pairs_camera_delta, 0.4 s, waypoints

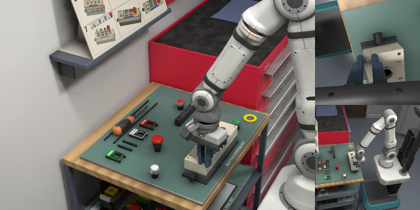R 137 162 1421, 2 84 54, -79 -32 53, 14. Base. Camera 1799, -3 -84 -54

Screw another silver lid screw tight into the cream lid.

position x=+0 y=+0 z=+2 rotation rx=-1.2 ry=-43.6 rz=-28.5 grip=-1 | base forward=+0 left=+0 turn_left=+0.0
